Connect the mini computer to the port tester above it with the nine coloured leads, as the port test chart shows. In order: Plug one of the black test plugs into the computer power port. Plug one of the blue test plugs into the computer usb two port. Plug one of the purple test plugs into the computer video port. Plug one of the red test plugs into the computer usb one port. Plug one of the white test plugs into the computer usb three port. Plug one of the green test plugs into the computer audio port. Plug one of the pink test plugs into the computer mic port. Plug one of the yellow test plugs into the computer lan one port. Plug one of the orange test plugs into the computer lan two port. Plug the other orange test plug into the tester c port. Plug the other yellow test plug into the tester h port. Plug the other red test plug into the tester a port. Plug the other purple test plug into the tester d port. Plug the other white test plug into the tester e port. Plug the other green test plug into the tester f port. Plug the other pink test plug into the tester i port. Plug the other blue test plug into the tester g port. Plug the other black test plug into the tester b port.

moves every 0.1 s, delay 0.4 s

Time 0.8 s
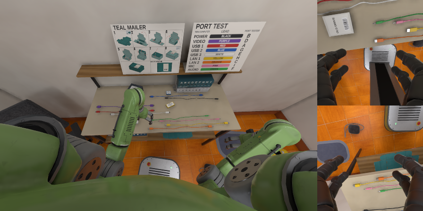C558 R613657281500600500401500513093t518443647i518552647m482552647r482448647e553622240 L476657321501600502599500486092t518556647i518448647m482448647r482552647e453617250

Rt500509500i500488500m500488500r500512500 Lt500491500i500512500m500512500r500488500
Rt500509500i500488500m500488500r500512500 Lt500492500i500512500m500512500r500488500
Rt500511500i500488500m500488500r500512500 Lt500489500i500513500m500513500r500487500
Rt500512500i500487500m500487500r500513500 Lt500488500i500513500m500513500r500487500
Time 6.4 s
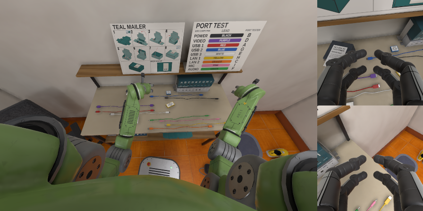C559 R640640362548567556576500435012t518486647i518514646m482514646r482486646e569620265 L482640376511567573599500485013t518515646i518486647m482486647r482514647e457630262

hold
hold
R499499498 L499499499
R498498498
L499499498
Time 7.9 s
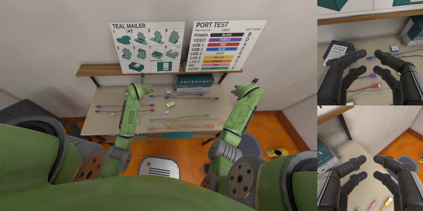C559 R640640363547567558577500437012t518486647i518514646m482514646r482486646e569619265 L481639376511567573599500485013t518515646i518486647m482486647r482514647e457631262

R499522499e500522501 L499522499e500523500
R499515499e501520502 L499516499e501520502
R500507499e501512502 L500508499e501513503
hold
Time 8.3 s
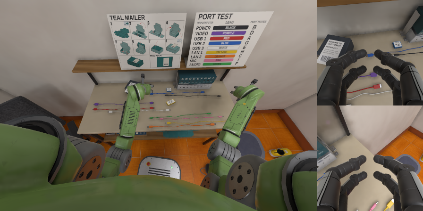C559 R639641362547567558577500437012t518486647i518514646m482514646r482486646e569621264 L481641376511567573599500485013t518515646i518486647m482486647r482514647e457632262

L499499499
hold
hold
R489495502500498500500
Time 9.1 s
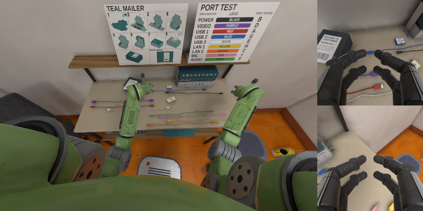C559 R640640363547567558577500437012t518486647i518514646m482514646r482486646e569620265 L481640376511567573599500485013t518515646i518486647m482486647r482514647e457632263

R452486508500490500500
R451490507500490500500
R451493505500490501500
R450498502500489501500
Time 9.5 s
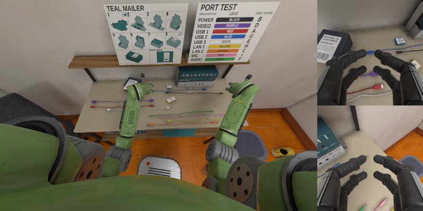C559 R626634366542567561583500444012t518486647i518514646m482514646r482486646e565620264 L481640376511567573599500485013t518515646i518486647m482486647r482514647e457632263

R450501501500489500500
R450506499500490500500
R450509496500490501500
R452514494500489501500
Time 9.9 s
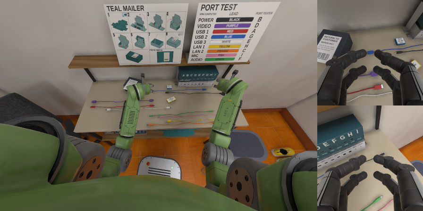C559 R604630370533567567590500456012t518486647i518514646m482514646r482486646e560620262 L481640376511567573599500485013t518515646i518486647m482486647r482514647e457632263

R455517493500489501500 L500499499
R460519492500491501500
R465519492500492500500
R473516493500493500500
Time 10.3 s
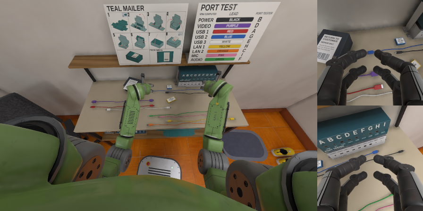C559 R582632370522567571596500471012t518486647i518514646m482514646r482486646e555622256 L481640376511567573599500485013t518515646i518486647m482486647r482514647e457632263

R482511495500495501500
R491506497
hold
hold
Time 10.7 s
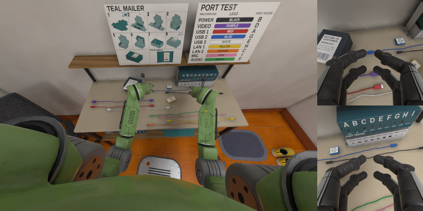C559 R564640367512567573599500484012t518486647i518514646m482514646r482486646e553625249 L481640376511567573599500485013t518515646i518486647m482486647r482514647e457632263

R500499499
B500499500
B504494503
B510483509
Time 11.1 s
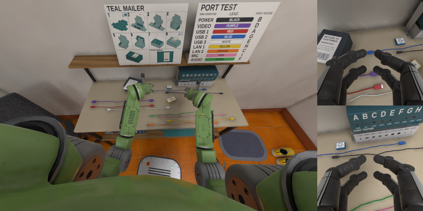C559 R559644366508567574599500489012t518486647i518514646m482514646r482486646e552626247 L481640376511567573599500485013t518515646i518486647m482486647r482514647e457632263

R502501500500500500500 B516471514
B522461519
B527454523
B530449525
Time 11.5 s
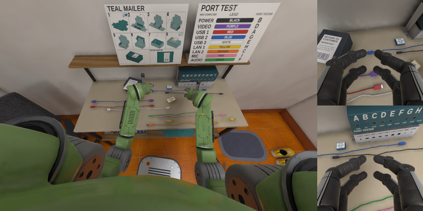C558 R559643366508567574599500489012t518486647i518514646m482514646r482486646e553626247 L482640376511567573599500485013t518515646i518486647m482486647r482514647e458632263

R500500501 B531448526
B530450525
B527454523
B522460520
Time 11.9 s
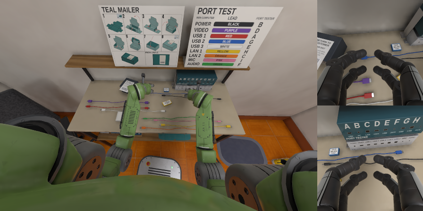C558 R559643366508567574599500488012t518486647i518514646m482514646r482486646e550626245 L482640376511567573599500485013t518515646i518486647m482486647r482514647e455632263

B517469515
B511480510
hold
hold
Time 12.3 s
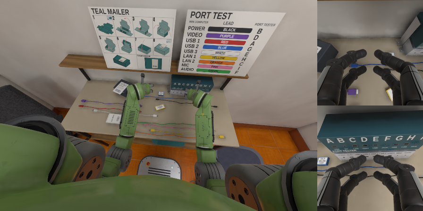C559 R558644365508567573599500489012t518486647i518514646m482514646r482486646e549626245 L481640376511567573599501485013t518515646i518486647m482486647r482514647e454632262

hold
hold
hold
hold
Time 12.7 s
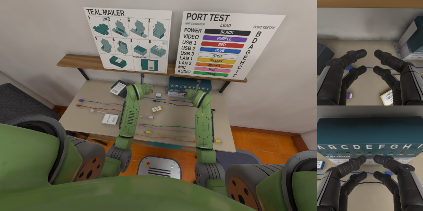C559 R557644365508567573599501489012t518486647i518514646m482514646r482486646e550626246 L480640375511567573599501485013t518515646i518486647m482486647r482514647e455632262

hold
hold
hold
hold
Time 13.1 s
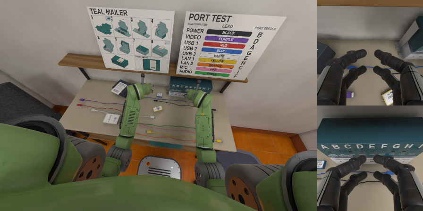C559 R559643366508567574599500489012t518486647i518514646m482514646r482486646e553626247 L482640376511567573599500485013t518515646i518486647m482486647r482514647e458632263

R503500498501504499500
R509502497502509498500
R513504496502513497500
R515504495502516497500
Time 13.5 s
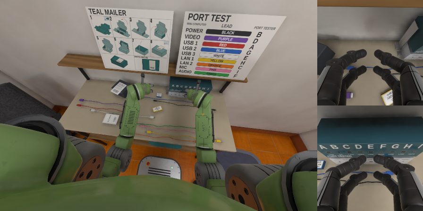C559 R559643366508567574599500489012t518486647i518514646m482514646r482486646e552626247 L481640376511567573599500485013t518515646i518486647m482486647r482514647e457632263

R515504495503518496500
R516504495503518496500
R516504495503518496500
R516504495503518496500
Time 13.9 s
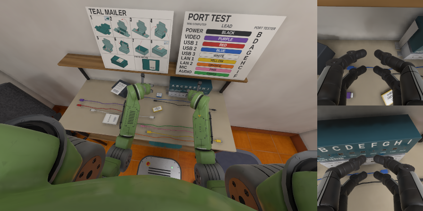C559 R563645365521565573596498474012t518486647i518514646m482514646r482486646e552627245 L481640376511567573599500485013t518515646i518486647m482486647r482514647e457632263

R516505495503518496500
R516505495503518496500
R517504495503518495500
R516504495503518495500
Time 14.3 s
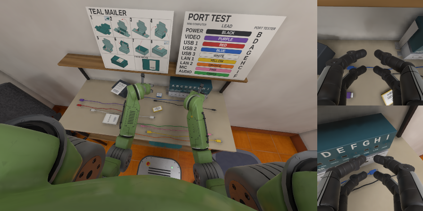C559 R571647362544560567586494449012t518486647i518514646m482514646r482486646e552628246 L482640376511567573599500485013t518515646i518486647m482486647r482514647e457632263

R516505495503518496500
R517504495503518496500
R517504495502518496500
R517505496502518496500
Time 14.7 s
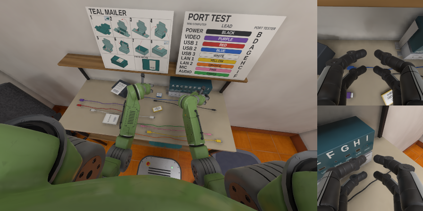C559 R579649360564554554568492427012t518486647i518514646m482514646r482486646e551629250 L481640376511567573599500485013t518515646i518486647m482486647r482514647e457632263

R517505496503518496500
R517504496503518496500
R517504496503518496500
R517504496503518497500
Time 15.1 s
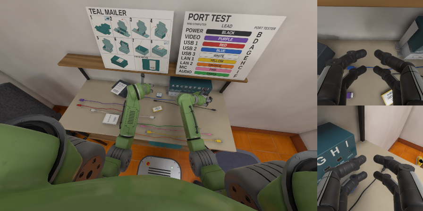C559 R587651358580547537545492411012t518486647i518514646m482514646r482486646e549629258 L481640376511567573599500485013t518515646i518486647m482486647r482514647e457632263

R517504496503517497500
R517504496503517496500
R516504496502517496500
R515504496502515497500
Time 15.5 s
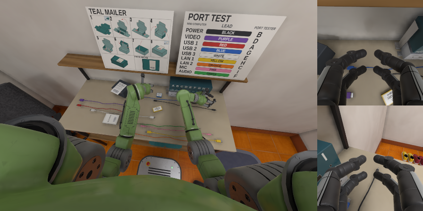C559 R594653356589542518522494403012t518486647i518514646m482514646r482486646e548627268 L481640376511567573599500485013t518515646i518486647m482486647r482514647e457632263

R512503497502511498500
R508501497502508499500
R503500498
R501499499500501500500
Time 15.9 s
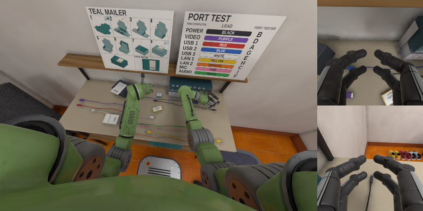C559 R603655354593535493493498400012t518486647i518514646m482514646r482486646e549624280 L481640376511567573599500485013t518515646i518486647m482486647r482514647e457632262

hold
hold
R500512499
R500525500500501500500
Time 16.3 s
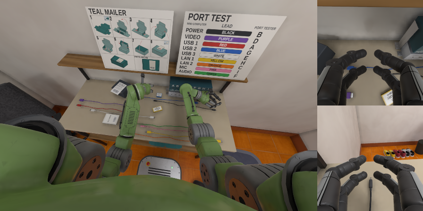C559 R606656353593534484483500401012t518486647i518514646m482514646r482486646e550621286 L481640375511567573599500485013t518515646i518486647m482486647r482514647e457632262

R500533500
R500535500500501501500
R500530499
R500521499
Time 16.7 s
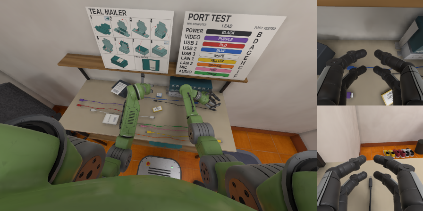C559 R606659353593534484483500402012t518486647i518514646m482514646r482486646e550621287 L481640376511567573599500485013t518515646i518486647m482486647r482514647e457632262

R499514499
R500508499501500500500
R502504499
R504502498
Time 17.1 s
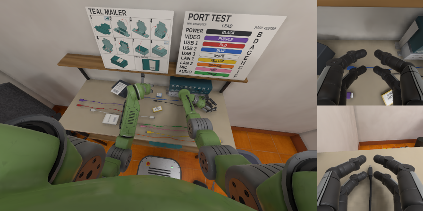C559 R606673353592534482481499402012t518486647i518514646m482514646r482486646e550621293 L481640375511567573599500485013t518515646i518486647m482486647r482514647e457632262

R503501498
hold
Rm500501501
Rr500499501
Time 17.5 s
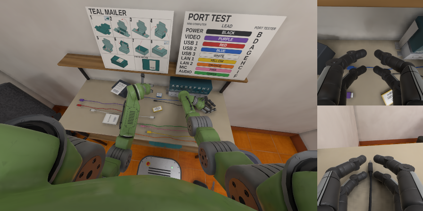C559 R606677353592534482481500402012t518486647i518514646m482514646r482486646e550620296 L481640376511567573599500485013t518515646i518486647m482486647r482514647e457632262

Rt500503500i500498500m500499500r500502500
R502501498t500505500i500496500m500496500r500504500
Rt500505500r500505500
R502501498t500505500i500496500m500496500r500505500
Rt500505500i500496500m500495500r500505500
Rt500504500i500496500m500495500r500505500
Rt500503500i500496500m500497500r500503500
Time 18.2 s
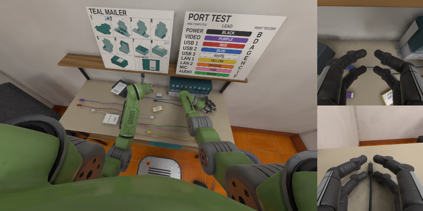C559 R607677353592534482481500402008t518488647i518513646m482513646r482487646e551621296 L482640376511567573599500485013t518515646i518486647m482486647r482514647e457632263

Ri500495500m500500499r500501499
Rt500504498i500495498m500493497r500507497
hold
hold
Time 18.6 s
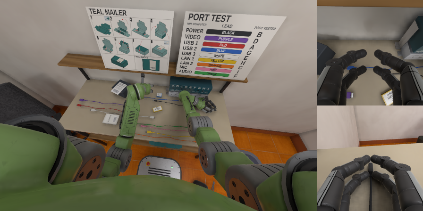C559 R607677353592534482481501402000t518494647i518509646m482511647r482490647e551621296 L482640376511567573599500485013t518515646i518486647m482486647r482514647e457632263

Rt500505498i500493497m500491497r500509497
Rt500509496i500488494m500485494r500515494
Rt500510495i500485493m500483493r500517492
Rt500510495
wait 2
R500488498
R498474498500498501500
R490462499500494500500
R482455499500490499500
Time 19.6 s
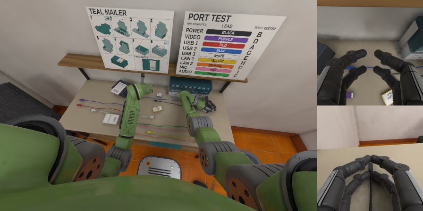C559 R607677353592534482481501402000t518496646i518507646m482509647r482493647e551621296 L482640376511567573599500485013t518515646i518486647m482486647r482514647e457632263

R474455499500486499500
R469459499500483499500
R467465500499482499500
R468470501499481499500
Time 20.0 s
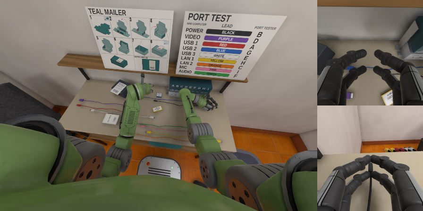C559 R604665353593535488487500401000t518496646i518507646m482509647r482493647e550623287 L481640375511567573599500485013t518515646i518486647m482486647r482514647e457632262

R468474501500481499500
R468478501500482499500
R469482501500482499500
R469486501500481499500
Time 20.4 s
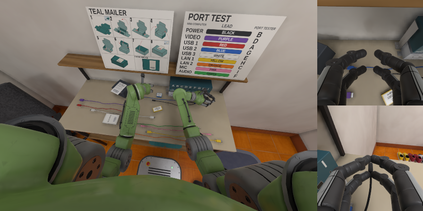C559 R591648355593535513513500401000t518496646i518507646m482509647r482493647e547626273 L482640376511567573599500485013t518515646i518486647m482486647r482514647e457632263

R469490500500481500500
R469494500501482500500
R469498501501482500500
R469501501500481500500
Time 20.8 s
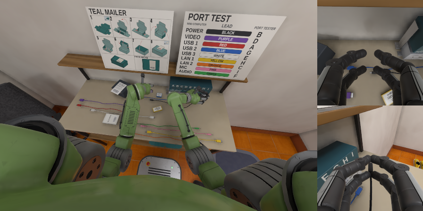C559 R576639356586534539541500409000t518496646i518507646m482509647r482493647e546627261 L481640376511567573599500485013t518515646i518486647m482486647r482514647e457632263

R469505501500481500500
R470509501500481500500
R470513501500481500500
R469516502500481500500
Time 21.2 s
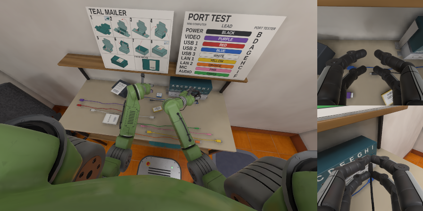C559 R562637358571534561565500424000t518496646i518507646m482509647r482493647e547629251 L482640376511567573599500485013t518515646i518486647m482486647r482514647e457632263

R469521502500481500500
R470525501501480500500
R471529501501480500500
R471532502500481501500
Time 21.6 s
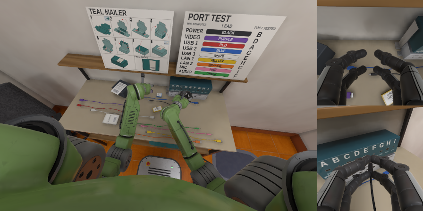C559 R548642359551534579584500445000t518496646i518507646m482509647r482493647e550631243 L482640376511567573599500485013t518515646i518486647m482486647r482514647e457632263

R476536505500484501500
R482536508500488500500
R491530508500493500500
R498522508500496500500
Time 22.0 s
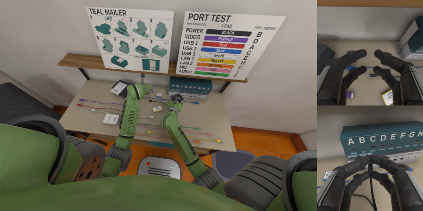C559 R533653361527534590596499471000t518496646i518507646m482509647r482493647e554633237 L482640376511567573599500485013t518515646i518486647m482486647r482514647e457632263

R500513505
hold
hold
hold
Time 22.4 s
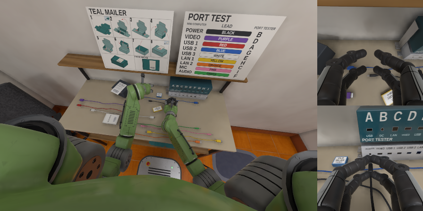C559 R526667364513534593599500486000t518496646i518507646m482509647r482493647e553636238 L482640376511567573599500485013t518515646i518486647m482486647r482514647e457632263

hold
hold
R501499500
hold
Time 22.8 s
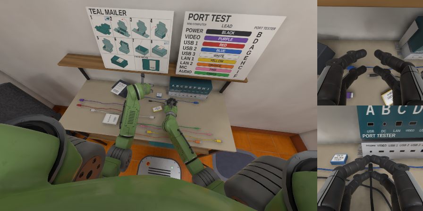C559 R526669365512534593599500487000t518496646i518507646m482509647r482493647e553636239 L482640376511567573599500485013t518515646i518486647m482486647r482514647e457632263

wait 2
R502500509
R503500518
R503500519
R503499515501500500500
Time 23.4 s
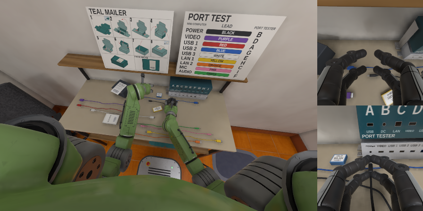C559 R527669366512534593599500487000t518496646i518507646m482509647r482493647e553636239 L482640376511567573599500485013t518515646i518486647m482486647r482514647e457632263

R502499509
R501499506
R501499504
R501499504
